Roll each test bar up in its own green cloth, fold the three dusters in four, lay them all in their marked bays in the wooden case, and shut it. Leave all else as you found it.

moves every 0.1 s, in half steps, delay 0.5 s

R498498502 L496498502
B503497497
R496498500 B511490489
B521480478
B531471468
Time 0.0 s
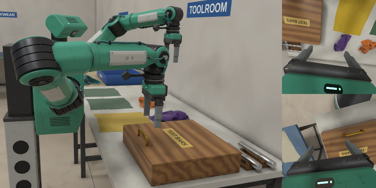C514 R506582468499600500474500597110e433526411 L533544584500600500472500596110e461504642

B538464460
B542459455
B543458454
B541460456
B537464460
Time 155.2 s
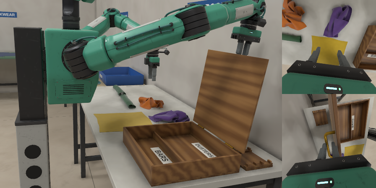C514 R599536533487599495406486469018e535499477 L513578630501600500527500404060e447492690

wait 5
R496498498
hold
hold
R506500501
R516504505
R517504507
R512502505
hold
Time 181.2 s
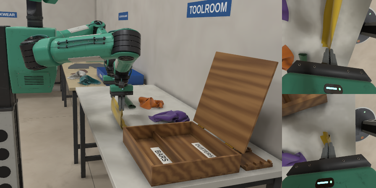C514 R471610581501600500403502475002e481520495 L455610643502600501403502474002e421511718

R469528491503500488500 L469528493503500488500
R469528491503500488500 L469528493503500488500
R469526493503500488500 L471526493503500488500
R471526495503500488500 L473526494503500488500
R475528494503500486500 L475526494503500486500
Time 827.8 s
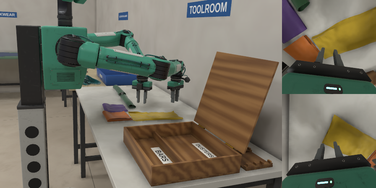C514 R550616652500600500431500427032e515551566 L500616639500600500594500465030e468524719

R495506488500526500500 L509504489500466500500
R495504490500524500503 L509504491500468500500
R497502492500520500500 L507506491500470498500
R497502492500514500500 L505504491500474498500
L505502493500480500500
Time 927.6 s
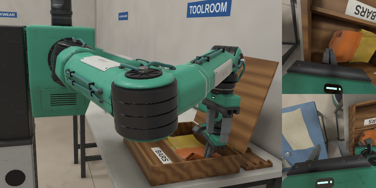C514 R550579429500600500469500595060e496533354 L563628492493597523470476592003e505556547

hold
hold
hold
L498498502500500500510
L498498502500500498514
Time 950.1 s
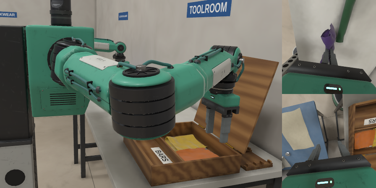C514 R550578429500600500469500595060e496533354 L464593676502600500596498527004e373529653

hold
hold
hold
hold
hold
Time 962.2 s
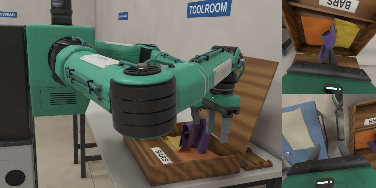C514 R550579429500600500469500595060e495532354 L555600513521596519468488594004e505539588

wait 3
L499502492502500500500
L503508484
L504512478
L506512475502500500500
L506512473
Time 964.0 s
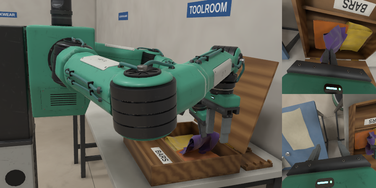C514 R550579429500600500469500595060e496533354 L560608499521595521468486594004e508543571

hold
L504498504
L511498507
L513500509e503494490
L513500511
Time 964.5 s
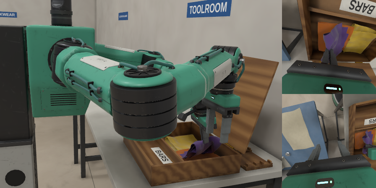C514 R550579429500600500469500595060e496533354 L561611495521595521468486594004e508545566

L507498513
L500500520498500500500
L494500527494500499500
L493500531494500499500
L494498527494500499500
L494498521
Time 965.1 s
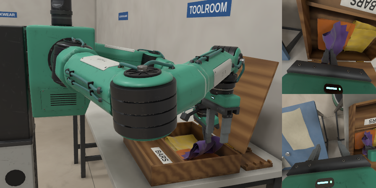C514 R550579429500600500469500595060e496533354 L564612496521595521468486594004e508544566

L495498512
hold
hold
hold
hold
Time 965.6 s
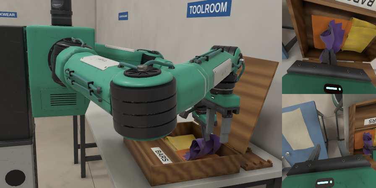C514 R550579429500600500469500595060e496533354 L564612503522596517468490594004e507545574

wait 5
L492486505498502498500
L487472507
L483464510498500498500
L481462512498500500500
L481462514498500500500
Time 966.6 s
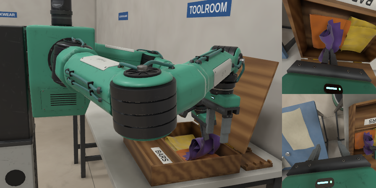C514 R550579429500600500469500595060e495533354 L564612504522596517468491594004e507545576

L483464516498500500500e498478520
L485468515498500500500
L487474513498500500500
L491486509498500500500
hold
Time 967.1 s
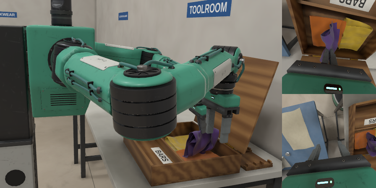C514 R550579429500600500469500595060e496533354 L560605506523596515469493595004e506543581

hold
hold
hold
hold
hold
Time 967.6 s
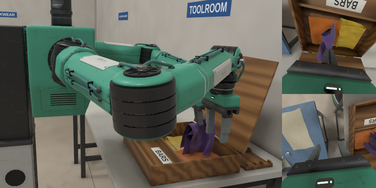C514 R550579429500600500469500595060e495533354 L558599509523596513469495595004e505539586

hold
hold
hold
hold
hold
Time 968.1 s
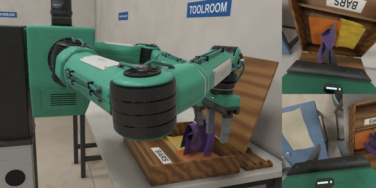C514 R550579429500600500469500595060e495533354 L558599509523596513469494595004e505539586

hold
hold
hold
hold
hold
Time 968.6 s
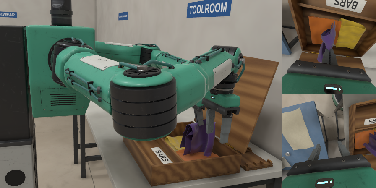C514 R550579429500600500469500595060e495533354 L558599509523596513469494595004e505539586

hold
hold
hold
hold
L497490506498500498500
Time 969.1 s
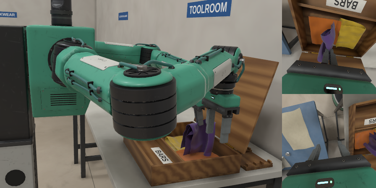C514 R550579429500600500469500595060e495533354 L558599509523596513469494595004e505539586

L497482512496500498500
L498480518496500498500
L496482522496500498500
L495488533496500498500
L494494545
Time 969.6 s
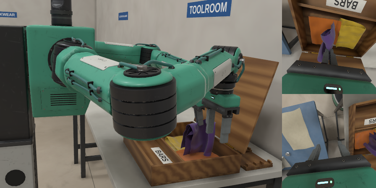C514 R550579429500600500469500595060e495533354 L558599509523596513469495595004e505539586

L491496555496500500500
L489496561
L491496555498502498500e478498548
L493498537498500498500e483496536
L495504514500500500500
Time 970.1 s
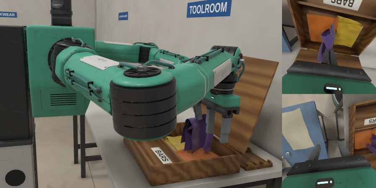C514 R550579429500600500469500595060e495533354 L557595515524597509469499595004e503538593

L496510496504500502500
L495514484508500501500
L494516480508498501500
L494514478506498501500
L492510477
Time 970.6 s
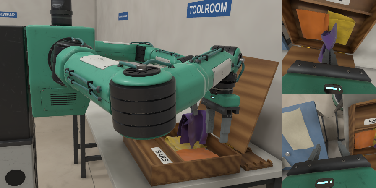C514 R550579429500600500469500595060e495532354 L556595528525597507469501595004e498538606

L489510471504500502500
L489510467
L489508465504500500500
L489506471
L490506475502498500500
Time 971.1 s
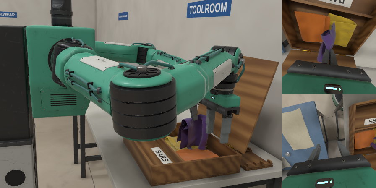C514 R550579429500600500469500595060e495533354 L555599523523596513469495595004e500539600

L492504483
L495502490
hold
hold
hold
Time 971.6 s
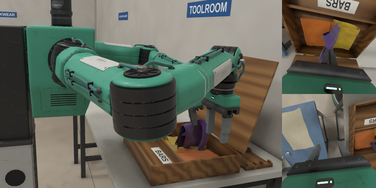C514 R550579429500600500469500595060e495533354 L553601514523596516469492595004e503540592

hold
L499480506498502500500
L501464510494502499500e496480518
L499458516492502497500
L498460520490500497500
L494466527492500499500
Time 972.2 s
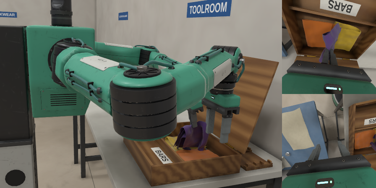C514 R550579429500600500469500595060e496533354 L553602512523596516468492594004e504541589

L491476533
L488482541496500498500
L486484547
L484488550
L484492550498502500500
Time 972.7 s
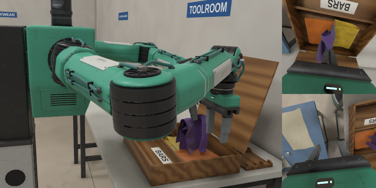C514 R550579429500600500469500595060e496533354 L553595515524596510469498595004e502537595

L485496552e474494546
L483498554
L481498554
L481498554
L484500544
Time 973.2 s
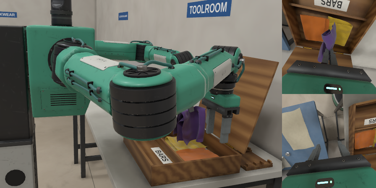C514 R550579429500600500469500595060e495533354 L551590526525597507469501595004e497536607

L487502529
L493508513502498500500
L498514498506498501500
L501520488508500501500
L502520482508500501500
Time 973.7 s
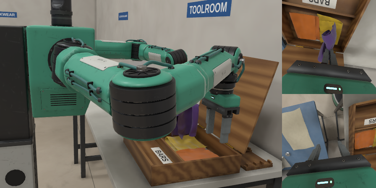C514 R550579429500600500469500595060e495533354 L546590540525597506470502595004e489536619

L502516480506498501500
L504510478506498501500
L508506473506498501500
L509506467508500501500e526494457
L511506463506500501500
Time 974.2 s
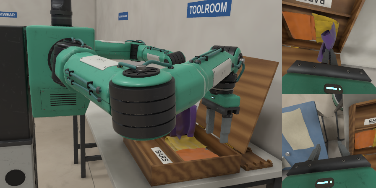C514 R550579429500600500469500595060e495533353 L545593542524597510470498595004e489537620

L511504461506498501500
L511504463
L511504463502500500500
L511506463
L513506463
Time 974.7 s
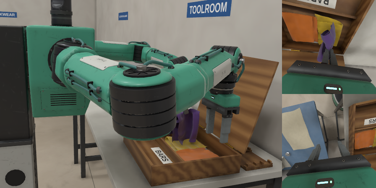C514 R550579429500600500469500595060e495532354 L548596535522596516469491595004e495537610

L513506463
L513506461
L513508461e514502457
L511506465
L508504473
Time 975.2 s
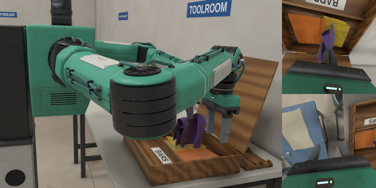C514 R550579429500600500469500595060e495532354 L551598524521596520468488594004e501538599

L504504480
L501502490
hold
hold
hold
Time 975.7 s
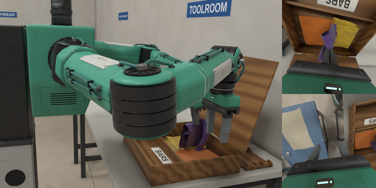C514 R550579429500600500469500595060e495532354 L556601514521596520468488594004e505539588

hold
hold
hold
L501498492
L507496483
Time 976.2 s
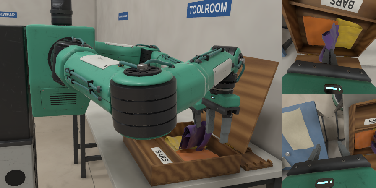C514 R550579429500600500469500595060e495532354 L557601511521596519468488594004e505540585

L510496475
L512496475
L510498477
L507498483
L501498490
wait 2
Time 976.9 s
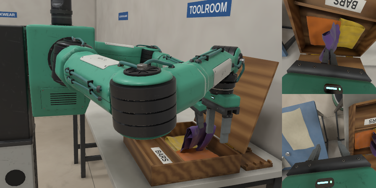C514 R550579429500600500469500595060e495532354 L559601507521596520468488594004e506540581

hold
hold
hold
hold
hold
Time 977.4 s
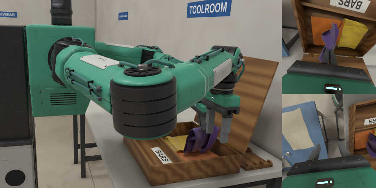C514 R550579429500600500469500595060e495532354 L560601504521596520468488594004e507540577

hold
L499496494
L503496486
L504496482
L503496486
L499498492
L498498498
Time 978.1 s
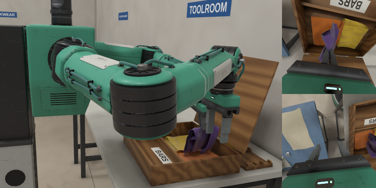C514 R550579429500600500469500595060e495532354 L560601504521596519468488594004e507540577

hold
hold
hold
L495498510
L494500519e499498512
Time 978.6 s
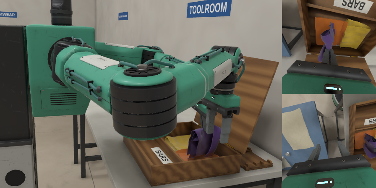C514 R550579429500600500469500595060e495532354 L561601500521596520468488594004e508540573

L492502525e498494520
L490504527
L491506529
L490506527
L492508527
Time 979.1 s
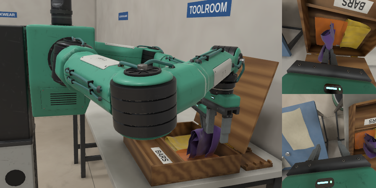C514 R550579429500600500469500595060e495532354 L561601500521596520468488594004e508541573

L492510521
L495514512
L496516504
L496516502
L496514502
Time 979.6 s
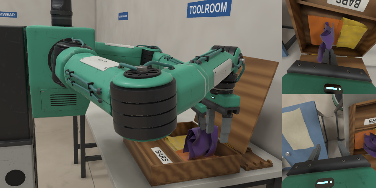C514 R550579429500600500469500595060e496533354 L560603507522596519468488594004e507540580

L498508502
hold
hold
hold
L499482492
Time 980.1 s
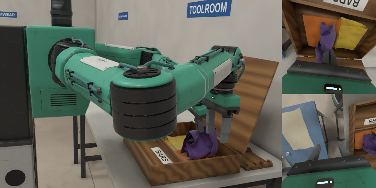C514 R550579429500600500469500595060e496533354 L559607510521596519468488594004e506543583

L501464484498500500500
L500454480496500498500
L499450484494502499500
L496448496492502497500e499476512
L491450513492500497500e495476529
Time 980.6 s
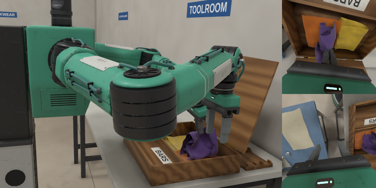C514 R550579429500600500469500595060e495533354 L559608510521596520468488594004e506543583

L486458525492500499500e491486537
L483466530492502499500e488494543
L481478536494502499500e488494543
L481488540496500498500
L480492546496500498500
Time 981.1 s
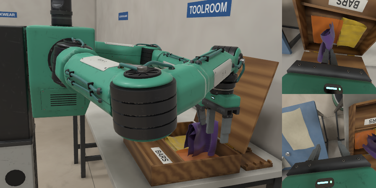C514 R550579429500600500469500595060e496533354 L559596507523596514469493595004e506539582

L480490550
L477496554498500500500
L477496556498500500500
L479496554498500500500
L479498552e474496546
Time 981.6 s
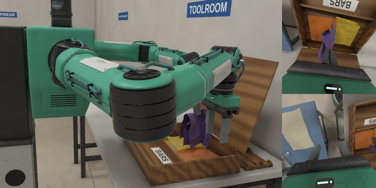C514 R550579429500600500469500595060e495533354 L555589515525597509469499595004e503536594

L479500554
L479498556
L477500558
L477500558
L477500556
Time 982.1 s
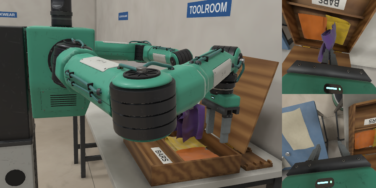C514 R550579429500600500469500595060e495533354 L550589529525597506470502595004e496537609

L480500548
L485502535e476494528
L490504523e484496520
L493508511502500500500
L496516504504498502500
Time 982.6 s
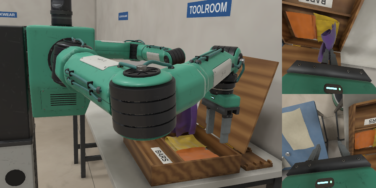C514 R550579429500600500469500595060e495533353 L545589544525597506470501595004e488537622

L500522498506498501500
L501522494508498501500
L501518488510500501500
L504512482508500501500
L508508473508498501500
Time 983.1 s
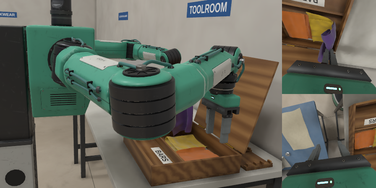C514 R550579429500600500469500595060e495533353 L542591551525597507470501595004e482536628

L511506467508498503500
L513506461508500501500
L515506461
L515506461502500500500
L513504461
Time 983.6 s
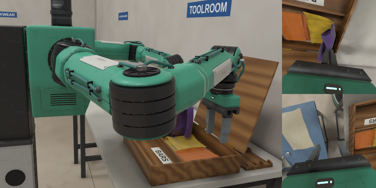C514 R550579429500600500469500595060e495533353 L544596548523596515469493595004e486538623

L513504461e524502456
L515504461e522498458
L511502467
L508502473
L503500488
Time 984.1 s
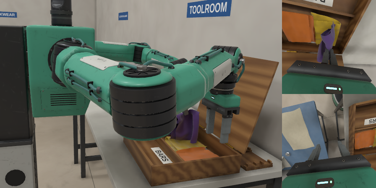C514 R550579429500600500469500595060e495533354 L548598537521596520468488594004e495539611

hold
L498498502
hold
hold
L499500494
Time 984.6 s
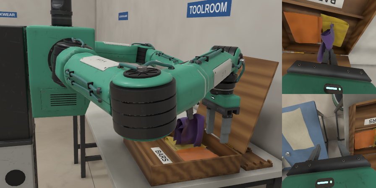C514 R550579429500600500469500595060e495533354 L552599528521596520468488594004e500539602

L503504488502498500500
L505506486
L501506488502500502500
L496504504502500502500
L492500521502500500500
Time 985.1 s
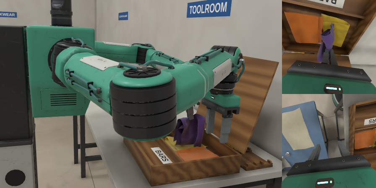C514 R550579429500600500469500595060e495533354 L552599528522596520468488594004e500539601

L491500529502500500500
L491500529502500500500
L493502515502500500500
L498504500502500500500
L499508492504498502500
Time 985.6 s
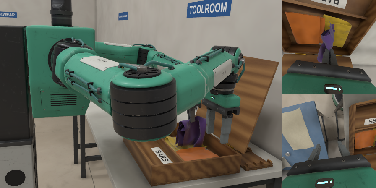C514 R550579429500600500469500595060e495533354 L553601526521595522468486594004e501540598

L501512490
L501516488502500500500
L503518488502500500500
L503518488
L501516490502500500500
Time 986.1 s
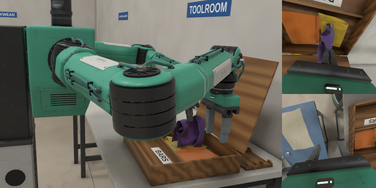C514 R550579429500600500469500595060e495533354 L552602530520595524468484593004e500540601

L499510494
hold
hold
hold
hold
